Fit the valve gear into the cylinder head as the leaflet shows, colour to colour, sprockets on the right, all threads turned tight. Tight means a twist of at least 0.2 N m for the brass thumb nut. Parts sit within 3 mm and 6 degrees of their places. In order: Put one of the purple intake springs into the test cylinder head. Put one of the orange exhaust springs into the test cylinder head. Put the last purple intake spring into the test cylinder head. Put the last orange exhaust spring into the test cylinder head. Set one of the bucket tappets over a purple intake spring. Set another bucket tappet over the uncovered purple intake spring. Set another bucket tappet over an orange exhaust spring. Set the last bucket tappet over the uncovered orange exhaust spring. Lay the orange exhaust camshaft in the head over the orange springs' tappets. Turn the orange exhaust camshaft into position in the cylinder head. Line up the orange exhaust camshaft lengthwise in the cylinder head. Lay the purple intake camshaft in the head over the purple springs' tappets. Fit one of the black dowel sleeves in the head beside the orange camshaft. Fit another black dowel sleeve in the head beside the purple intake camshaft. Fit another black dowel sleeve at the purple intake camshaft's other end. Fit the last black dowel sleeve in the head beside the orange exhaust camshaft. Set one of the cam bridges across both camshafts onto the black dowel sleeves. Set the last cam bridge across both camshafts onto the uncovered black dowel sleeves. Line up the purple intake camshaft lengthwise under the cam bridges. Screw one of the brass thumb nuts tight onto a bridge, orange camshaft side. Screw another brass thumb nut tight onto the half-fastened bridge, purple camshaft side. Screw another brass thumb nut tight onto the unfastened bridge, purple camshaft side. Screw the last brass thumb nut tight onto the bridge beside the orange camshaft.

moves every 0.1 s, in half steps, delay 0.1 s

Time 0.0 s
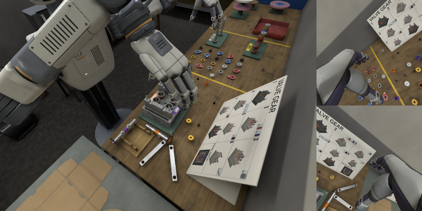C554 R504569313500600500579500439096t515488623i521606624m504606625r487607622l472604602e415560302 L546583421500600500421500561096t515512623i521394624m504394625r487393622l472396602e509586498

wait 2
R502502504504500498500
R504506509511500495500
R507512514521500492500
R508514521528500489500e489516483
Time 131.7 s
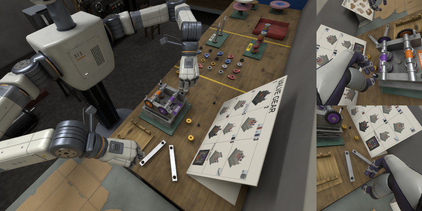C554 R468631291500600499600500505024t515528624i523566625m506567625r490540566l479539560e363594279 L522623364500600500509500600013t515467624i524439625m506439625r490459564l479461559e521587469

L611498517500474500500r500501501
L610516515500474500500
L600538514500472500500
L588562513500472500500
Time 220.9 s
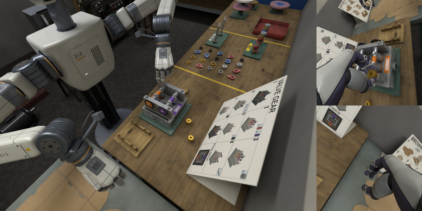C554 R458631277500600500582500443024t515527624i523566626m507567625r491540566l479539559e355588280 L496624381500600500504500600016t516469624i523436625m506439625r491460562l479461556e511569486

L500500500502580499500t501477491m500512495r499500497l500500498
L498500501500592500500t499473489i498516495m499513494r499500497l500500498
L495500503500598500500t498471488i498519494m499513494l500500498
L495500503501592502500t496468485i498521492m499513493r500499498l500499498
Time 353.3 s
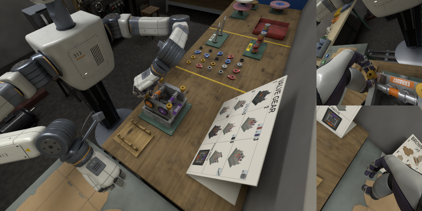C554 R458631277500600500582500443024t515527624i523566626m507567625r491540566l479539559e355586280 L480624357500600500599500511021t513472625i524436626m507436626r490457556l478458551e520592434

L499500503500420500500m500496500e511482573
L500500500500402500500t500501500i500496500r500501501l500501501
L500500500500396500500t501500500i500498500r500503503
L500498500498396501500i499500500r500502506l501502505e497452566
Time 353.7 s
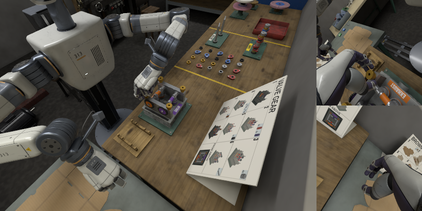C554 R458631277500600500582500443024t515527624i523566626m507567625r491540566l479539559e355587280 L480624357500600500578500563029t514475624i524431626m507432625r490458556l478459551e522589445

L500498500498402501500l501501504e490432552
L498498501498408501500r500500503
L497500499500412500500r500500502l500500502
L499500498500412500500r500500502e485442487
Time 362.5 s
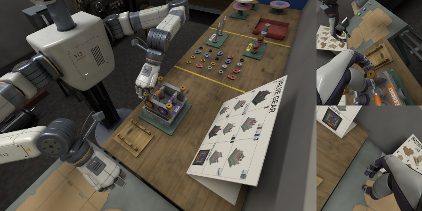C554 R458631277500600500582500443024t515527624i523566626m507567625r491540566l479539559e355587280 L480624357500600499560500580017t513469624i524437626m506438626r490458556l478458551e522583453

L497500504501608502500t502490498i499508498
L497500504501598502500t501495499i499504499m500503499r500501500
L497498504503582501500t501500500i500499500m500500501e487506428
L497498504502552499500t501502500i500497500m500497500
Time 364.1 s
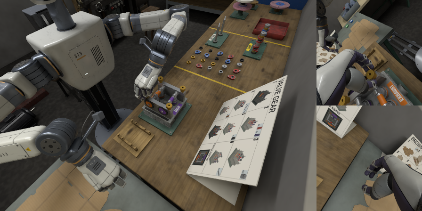C554 R458631277500600500582500443024t515527624i523566626m507567625r491540566l479539559e355587280 L480624357500600501566500575028t515474625i524432626m506431626r490460566l478461559e522588449

L500500500498408501500
L500498500498410501500
L497498499500412500500e486442489
L499500498500408500500e481432469
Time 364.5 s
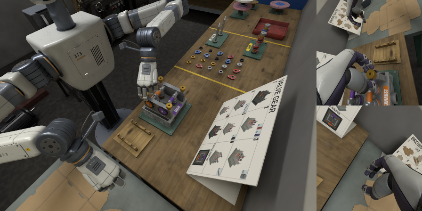C554 R458631277500600500582500443024t515527624i523566626m507567625r491540566l479539559e355587280 L480624358500600500507500600028t515474625i524432626m506431626r490460566l478461559e520577456

L499500498500404500500
L499500498500398500500
L499498498500394500500e467444409
L499500498500394500500
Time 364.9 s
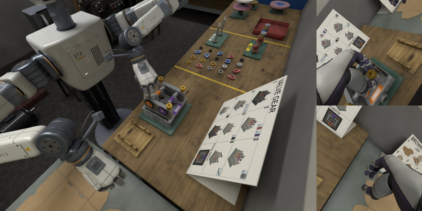C554 R458631277500600500582500443024t515527624i523566626m507567625r491540566l479539559e355587280 L480624358500600500443500582028t515474625i524432626m506431626r490460566l478461559e516565447

L499500498502392499500
L499500498502392499500e453468398
L500500500502392499500
L498500501503394501500t500494500i500507500m500505500e447476419
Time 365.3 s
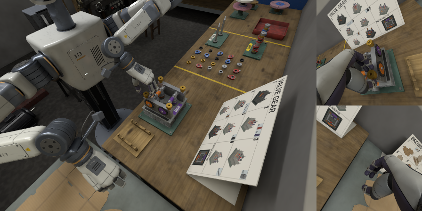C554 R458631277500600500582500443024t515527624i523566626m507567625r491540566l479539559e355587280 L480624357501600499402501520028t515474625i524432626m506431626r490460566l478461559e508556427

L498502501501394502500e436460433
L497500499500398500500t500494500i499507500m500506500e427448447
L497498499500414500500t500499499i499502499m500506499e436456460
L500500500500444500500i499501499m500506500
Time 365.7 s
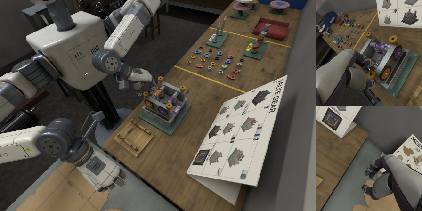C554 R458631277500600500582500443024t515527624i523566626m507567625r491540566l479539559e355587280 L480624357501600500414501450019t514471625i524436627m506437626r490460566l478461559e495548413

L501500502500496500500t501495499i499506499m500501500
L501500502501546502500t501490498i499508498m500502498r500500499
L500500500501582502500t502487497i499508498m500502498r500500497l501500497e517488540
L500500500500598500500t501488497e535500554
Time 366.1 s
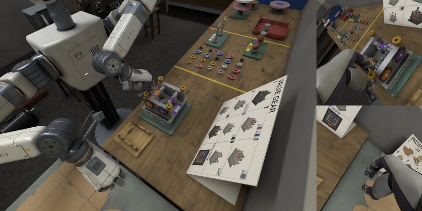C554 R458631277500600500582500443024t515527624i523566626m507567625r491540566l479539559e355587280 L480624357500600500411500454018t515471625i524437626m506439625r490460566l478461559e492545412

L500500500500604500500r500500497
L500500500500606500500t501488497i499508498m500503499r500500497l501500498
L500500500500606500500l501499498
L498500501498606501500r500500497l500500498e554528596
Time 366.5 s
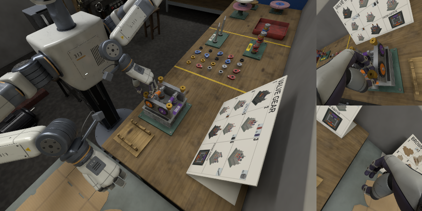C554 R458631277500600500582500443024t515527624i523566626m507567625r491540566l479539559e355587280 L480624357500600500404500526017t514470625i525437626m506438625r490460562l479460555e500547424

L498500501498606501500t501490498r500500497l500500498
L498500501500606500500t501489497m500504498l500500498
L498500501500604500500t502489497i498510497m500505498r500499498l500499498e539554590
L498500501500600500500t502487497m500506498r500499498
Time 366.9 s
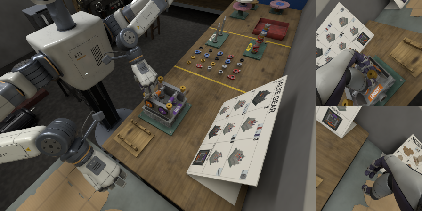C554 R458631277500600500582500443024t515527624i523566626m507567625r491540566l479539559e355587280 L480624357500600500447500585017t514469625i525437626m506437625r490460559l479460553e511555444

L498500501500594500500l500499499
L498500501501588502500r500499499l500499499
L496500500501586502500m500506497e527574514
L496500500501588502500e532604493
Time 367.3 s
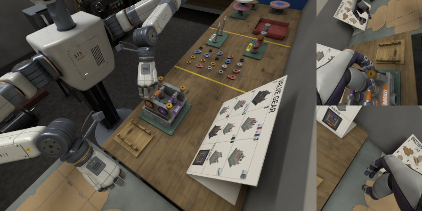C554 R458631277500600500582500443024t515527624i523566626m507567625r491540566l479539559e355587280 L480624357501600500510500599017t513469625i525437626m506437626r490459557l478459551e517565456

L496500502501590502500t503487496i498510497r499499499e530620474
L497500504502598504500
L496500502503604501500t504488497r500499499
L496500502503608501500t504488497r500499499
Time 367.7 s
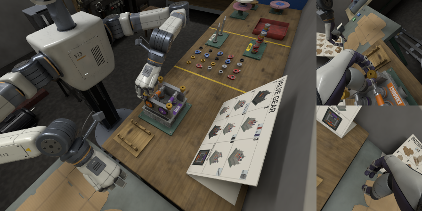C554 R458631277500600500582500443024t515527624i523566626m507567625r491540566l479539559e355587280 L480624357500600499562500579016t513469625i525437626m506437625r490458556l478458551e522586452

L495500504501602502500t503492498i499506498m500504499
L495500504501588502500t500498500i500501500m500501500r499500500
L497500504502558499500t500501500i500498500m500498500r500501500
L497500504502506499500t500503500i500496500m500496500
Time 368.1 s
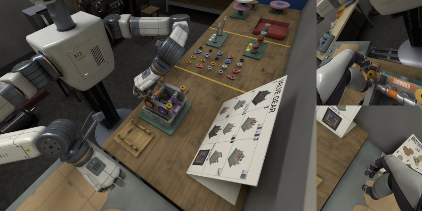C554 R458631277500600500582500443024t515527624i523566626m507567625r491540566l479539559e355587280 L480624357499600499599501515018t513471625i525437626m506438625r490458556l478458551e521593436

L498500505502456499500t501505499i500492500m500493500r500501501l500500501e507488537
L500500504502420499500t502504499i499494499r500501502l500502504
L501498502500402500500t502502499i499497499m500498500r500501506l500501503
L500500500498396501500t501500500i499501500l501502505e504466581
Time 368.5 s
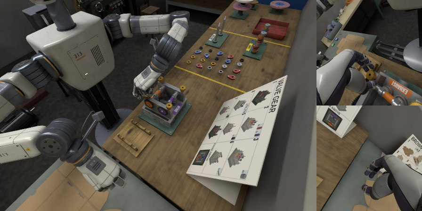C554 R458631277500600500582500443024t515527624i523566626m507567625r491540566l479539559e355587280 L480624358500600500588499548030t514476624i524430626m506431625r490459558l478460553e522591441

L499498498498396501500i500501500l501500503
L500498500500400500500i500501500r500500502l500500503
L498498501500406500500r500500502l500500502
L500500500498408501500r500500502
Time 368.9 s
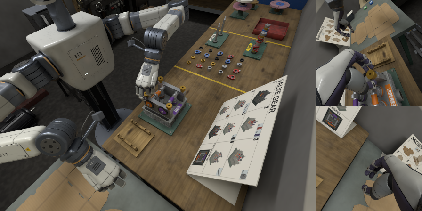C554 R458631277500600500582500443024t515527624i523566626m507567625r491540566l479539559e355587280 L480624358501600500535500594029t514475624i524431625m506432625r490460563l478460557e522583454

L499500498498406501500r500500502
L499500498500404500500r500500502l501500501
L499500498500398500500
L499500498500394500500
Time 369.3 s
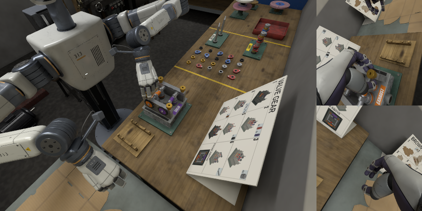C554 R458631277500600500582500443024t515527624i523566626m507567625r491540566l479539559e355587280 L480624358500600500469500595029t514475624i524431625m506432625r490460565l479461559e520574452

L499500498500392500500
L499498498500394500500
L499500498500392500500e456460397
L499500498502392499500e433426408
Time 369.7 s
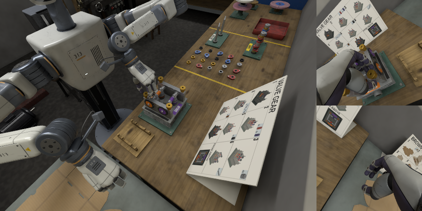C554 R458631277500600500582500443024t515527624i523566626m507567625r491540566l479539559e355587280 L480624357500600499413501549029t514475624i524431625m506432625r490460566l479460559e515566434

L500500500503392501500t501499500i500501500m500501500e416410419
L500498500502392499500t501495500i500505500m500505500e426436429
L498498501502394499500e434456439
L500500500503406501500t500495500i500505500m500505500e436458451
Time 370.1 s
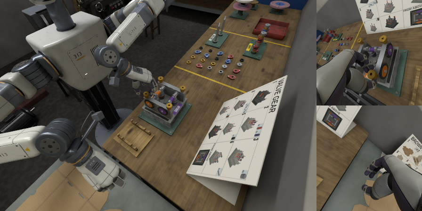C554 R458631277500600500582500443024t515527624i523566626m507567625r491540566l479539559e355587280 L480624357501600500403501475023t515473624i524434626m506434625r490460566l479460559e501552417

L502500499500422500500t500496500i500501500m500505500e448468465
L500500500500448500500t500501500m500505500e468482480
L498500501500476500500t501498499i500502499m500501499
L500500500t502493498i499505498m500502498r500500499
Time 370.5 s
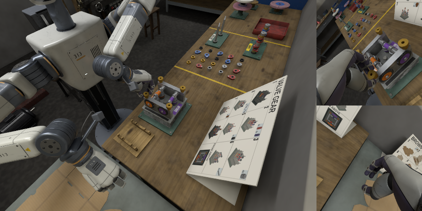C554 R458631277500600500582500443024t515527624i523566626m507567625r491540566l479539559e355587280 L480624357501600500426501432020t514472625i524435626m506438626r490460566l479460559e490546409

Lt502489498i499506499m500503498r500500497l500500497
Li499505499
L500500500500506500500r500500497
L502500499500528500500r500500497l501499498
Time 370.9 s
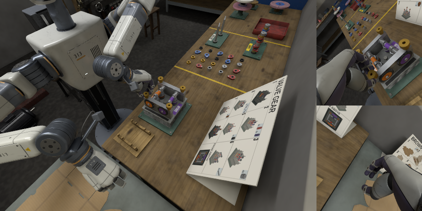C554 R458631277500600500582500443024t515527624i523566626m507567625r491540566l479539559e355587280 L479624357501600500426501432018t514470625i524436626m506438625r490460563l479460557e490545409

L502500499500554500500l501499498
L502500499500580500500t501491497i499506498r500500497l501499498
L502500499500596500500l500500498e527490556
L502500499500604500500t501490497r500499497l500500498
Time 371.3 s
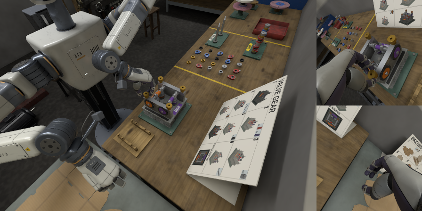C554 R458631277500600500582500443024t515527624i523566626m507567625r491540566l479539559e355587280 L480624357501600500408501461018t514470625i524436626m506438625r490460560l479459555e492544413

L500500500500604500500m500504499l500500498
L499500498500606500500t502489497r500499498l500499498e551514586
L499500498500606500500i499507498m500504498
L497500499500606500500r500499499e556538597
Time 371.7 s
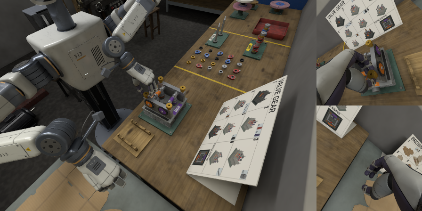C554 R458631277500600500582500443024t515527624i523566626m507567625r491540566l479539559e355587280 L480624357501600500409500543017t514470624i524436625m506438625r490459557l479459552e501545429

L497500499501604502500t502489497m500505498
L497500499501602502500r499499499e545552592
L497500499498598501500r499499499
L496500500498592501500
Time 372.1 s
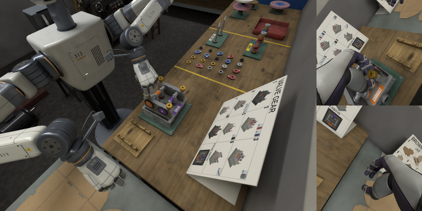C554 R458631277500600500582500443024t515527624i523566626m507567625r491540566l479539559e355587280 L480624357501600500461500592017t514470624i524436625m506438625r490458556l478458551e511554448

L496500500501586502500
L496500500501582502500
L494500501501584502500e532590502
L495500503501586502500e536620482
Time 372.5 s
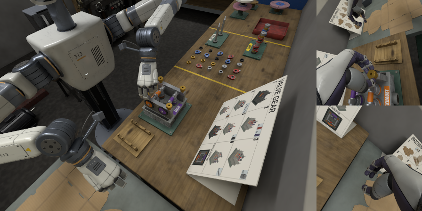C554 R458631277500600500582500443024t515527624i523566626m507567625r491540566l479539559e355587280 L480624357501600499520501598017t514470624i524436625m506438625r490457556l478458551e517565456

L497500504504592503500
L495500503504600503500
L493500504503608501500
L494500505504608503500t502491498m500505498
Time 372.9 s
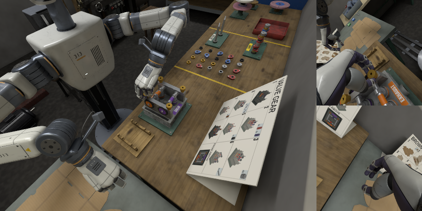C554 R458631277500600500582500443024t515527624i523566626m507567625r491540566l479539559e355587280 L480624357501600499576500565017t514469624i524436625m506438625r490457556l478458551e522584450

L495500504504596503500t501496499i500503499m500502499
L495500504504574503500t501500500i500499500m500499500e488512430
L496500506503528501500t500502500i500497500m500497500
L496498506503476501500t500503500i500495500m500495500
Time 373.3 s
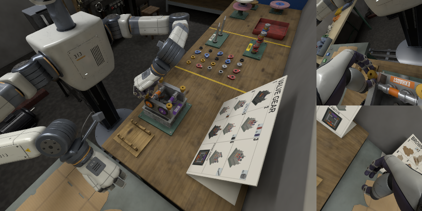C554 R458631277500600500582500443024t515527624i523566626m507567625r491540566l479539559e355587280 L480624357500600499599500511020t514471624i524435625m506437625r490457556l478458551e521591435

L498500505503432501500i500497500e510488562
L499500503500408500500m500498500
L500500500500398500500t501501500m500498500r500501502l500501502e504464581
L499498498500394500500r500503503l500502504
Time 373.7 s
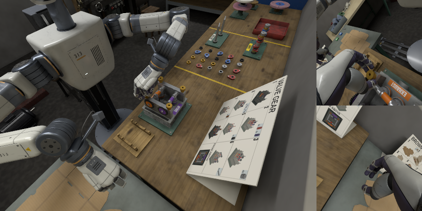C554 R458631277500600500582500443024t515527624i523566626m507567625r491540566l479539559e355587280 L480624358500600500587500549026t514473624i524432625m506433625r490457556l478458551e522588444

L497498499498400501500r500502506l500501503e490436556
L498498501498404501500r500501504l501502503
L498498501498410501500r500500503l501502503
L500500500500410500500r500500502l501501503
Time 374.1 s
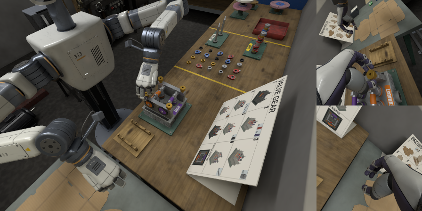C554 R458631277500600500582500443024t515527624i523566626m507567625r491540566l479539559e355587280 L480624358500600500526500596027t515474624i524432625m506432625r490460562l478461556e520577456

L499500498500410500500r500500502e479432475
L499500498500406500500r500500502l501500502
L499498498500402500500r500500502e470434434
L499498498498398501500r500500502l500500501
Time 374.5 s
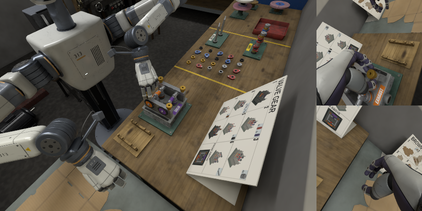C554 R458631277500600500582500443024t515527624i523566626m507567625r491540566l479539559e355587280 L480624358500600500471500596027t515474624i524432625m506432625r490460564l479462558e516564452

L501500497500394500500l500499501e457444403
L501500497500392500500
L499500498500392500500
L498500501501392502500e449478405
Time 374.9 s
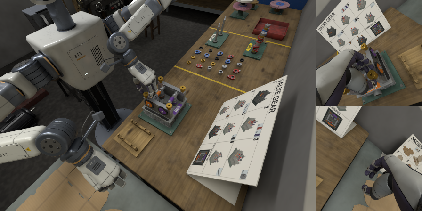C554 R458631277500600500582500443024t515527624i523566626m507567625r491540566l479539559e355587280 L480624357500600499410501544027t515474624i524432625m506432625r490460566l479461560e509553434

L498500501503394501500t500496500i500505500m500504500
L498500501503392501500t500495500m500505500e452490423
L497502499503394501500i500505500e446480435
L499500498500408500500t501501500m500505500e444472454
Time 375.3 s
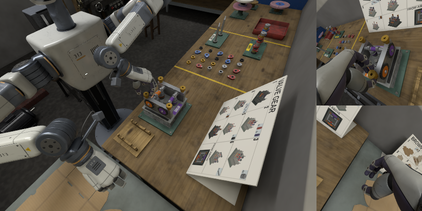C554 R458631277500600500582500443024t515527624i523566626m507567625r491540566l479539559e355587280 L480624358500600500402500479022t514472624i524435625m506435625r490460566l479461560e499550417

L499500498500432500500t501501500i499500500m500505500e454472469
L500500500500480500500m500505500
L500500500500530500500t501495499i499503499m500501499
L500500500500572500500t501490498i500506499m500503498r500499498l500500498
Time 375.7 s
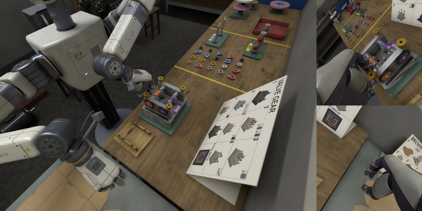C554 R458631277500600500582500443024t515527624i523566626m507567625r491540566l479539559e355587280 L480624357501600500422501437021t515473625i524436626m506438626r490460566l479461560e490545410

L500500500500596500500r500500497l501500497
L500500500500604500500r500500497
L500500500500606500500i499506498r500500497l501499497
L500500500500606500500m500504498r500500497
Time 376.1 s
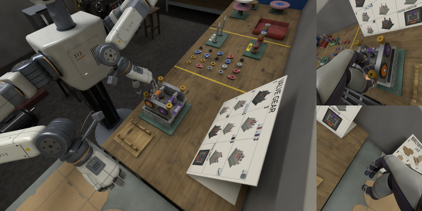C554 R458631277500600500582500443024t515527624i523566626m507567625r491540566l479539559e355587280 L480624357501600500400501502018t515470624i524436626m506438625r490460563l479461557e496544419

L500500500500606500500l500500498
L498500501500606500500r500500497l500500498
L497498499500606500500t500491498l500500498e551548600
L498500501500604500500t500490497i499507498r500499497l500499498
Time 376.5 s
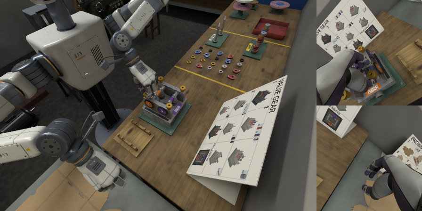C554 R458631277500600500582500443024t515527624i523566626m507567625r491540566l479539559e355587280 L480624357501600500429500570018t515470624i524436626m506438625r490460560l479460554e508550438

L498500501501602502500i499508498m500505498l500499498e533552582
L498500501501594502500r500499498
L496498500498588501500r500499499l500499499
L496498500498584501500l500499499
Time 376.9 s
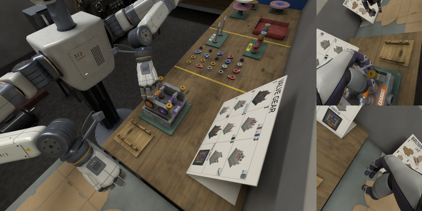C554 R458631277500600500582500443024t515527624i523566626m507567625r491540566l479539559e355587280 L480624357500600500490500600017t515469624i524436626m506438625r490459557l478459552e515561454

L496500500501586502500r500499499e531592500
L496500500503588501500r499499499e534618479
L496500502503594501500e526620458
L495500504503602501500
